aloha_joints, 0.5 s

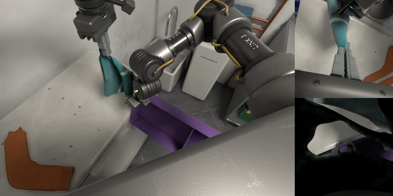R joints 88 17 -112 121 -66 -34 163, 452 -88 923, 33 17 -93, 46 -89 1, 14. L joints 127 -6 -109 84 -70 39 52, 493 -30 1202, 0 0 -100, -78 63 0, 2. Torso joints 810. Base. Camera 113 -26 1492, 51 -18 -84, -34 -94 0
[2.212, -0.100, -1.905, 1.470, -1.229, 0.674, 0.905, 0.02, 1.535, 0.292, -1.953, 2.118, -1.144, -0.596, 2.843, 0.13, 0.810, 0.000, 0.000, 0.000]

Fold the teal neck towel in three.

[2.212, -0.097, -1.909, 1.468, -1.231, 0.676, 0.899, 0.00, 1.534, 0.292, -1.950, 2.103, -1.137, -0.592, 2.824, 0.13, 0.810, 0.000, 0.000, 0.000]
